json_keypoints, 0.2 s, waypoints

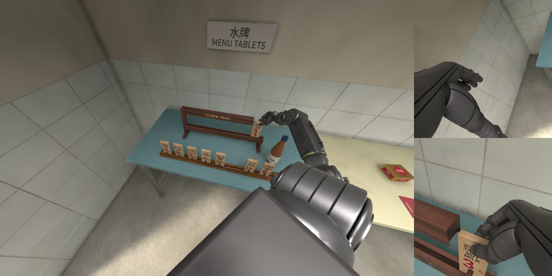R 393 -664 201, 46 32 -83, 64 -77 5, 6, tips 13 27 104, 18 46 106, 4 46 105, -10 45 102, -24 42 92. L 434 249 591, 0 0 -100, -100 0 0, 81, tips 13 10 103, 18 -89 104, 3 -90 105, -11 -90 102, -24 -88 86. Base. Head -39 47. Camera 114 -51 717, 53 -42 -73, -62 -78 0
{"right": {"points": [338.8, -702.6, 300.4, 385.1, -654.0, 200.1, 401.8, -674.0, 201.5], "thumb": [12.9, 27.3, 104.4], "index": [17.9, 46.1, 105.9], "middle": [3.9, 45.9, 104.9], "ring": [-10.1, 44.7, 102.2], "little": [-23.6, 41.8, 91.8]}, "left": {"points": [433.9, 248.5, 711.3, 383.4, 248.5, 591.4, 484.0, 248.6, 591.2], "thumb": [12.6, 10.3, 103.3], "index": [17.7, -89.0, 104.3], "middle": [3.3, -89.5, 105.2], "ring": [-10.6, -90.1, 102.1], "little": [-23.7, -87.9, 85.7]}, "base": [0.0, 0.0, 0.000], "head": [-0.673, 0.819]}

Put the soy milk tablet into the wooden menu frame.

{"right": {"points": [339.5, -699.3, 299.5, 388.9, -654.0, 199.5, 401.6, -669.4, 200.7], "thumb": [12.4, 39.4, 100.4], "index": [17.2, 38.0, 102.9], "middle": [4.0, 43.6, 103.8], "ring": [-9.9, 43.2, 101.3], "little": [-23.5, 41.7, 91.8]}, "left": {"points": [433.7, 248.7, 711.3, 383.4, 248.6, 591.3, 484.0, 248.7, 591.3]}}
